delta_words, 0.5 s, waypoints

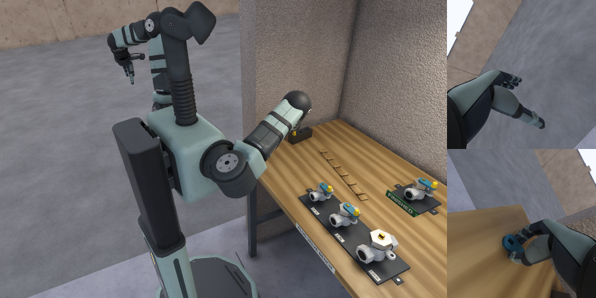R 139 797 1065, 2 100 1, -67 1 74, 26, tips 12 19 105, 21 57 106, 5 57 105, -8 34 56. L -458 492 1292, -1 100 2, 25 2 -97, 81, tips 13 10 103, 18 -89 104, 3 -89 105, -11 -90 102. Base. Camera 810, -4 58 81, 100 7 0

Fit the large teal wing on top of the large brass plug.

R right 2 up 1 near 3 tipnear 1 close 18t502519495i498491497m500492498r500500497 L up 1 near 1 tipaway 0 B500500500
